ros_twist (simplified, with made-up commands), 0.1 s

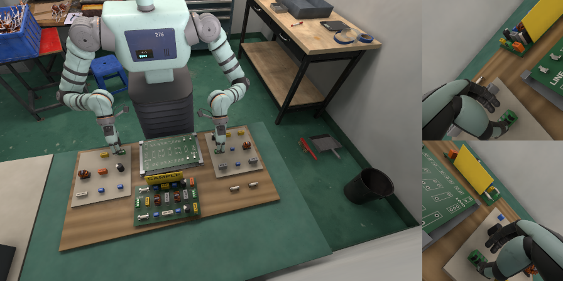R 363 -209 65, 0 0 -100, 100 0 0, 25, tips 13 21 104, 20 58 105, 5 58 105. L 444 205 64, 0 0 -100, -100 1 0, 24, tips 13 -21 104, 20 -58 106, 5 -58 105. Base. Camera 897 32 757, -57 17 -80, 23 97 5

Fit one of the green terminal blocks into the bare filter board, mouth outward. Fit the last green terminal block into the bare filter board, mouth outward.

right_twist: {linear: {x: 0.000, y: 0.000, z: 0.000}, angular: {x: 0.00, y: 0.00, z: 0.00}}
right_gripper: {position: 0.017}
right_thumb: {thumb_x: 0.001, thumb_y: 0.061, thumb_z: -0.013}
right_index: {index_x: 0.000, index_y: -0.043, index_z: -0.012}
right_middle: {middle_x: 0.000, middle_y: -0.038, middle_z: -0.011}
left_twist: {linear: {x: 0.000, y: 0.000, z: 0.000}, angular: {x: 0.00, y: 0.00, z: 0.00}}
left_gripper: {position: 0.017}
left_thumb: {thumb_x: 0.000, thumb_y: -0.061, thumb_z: -0.013}
left_index: {index_x: 0.000, index_y: 0.043, index_z: -0.012}
left_middle: {middle_x: 0.000, middle_y: 0.028, middle_z: -0.011}
cmd_vel: {linear: {x: 0.000, y: 0.000}, angular: {z: 0.00}}
